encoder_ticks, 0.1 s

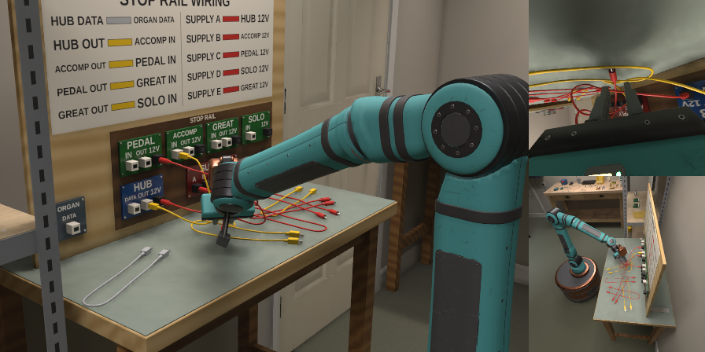R joints 19 -4 120 -63 27 79, 672 -306 902, 54 -61 -58, 75 66 0, 26. Base. Camera -80 788 1374, 49 -83 -27, -86 -51 1
2264,2005,3414,1328,2354,2944,26,0,0,2048

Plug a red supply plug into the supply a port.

2268,2011,3409,1323,2350,2947,26,0,0,2048
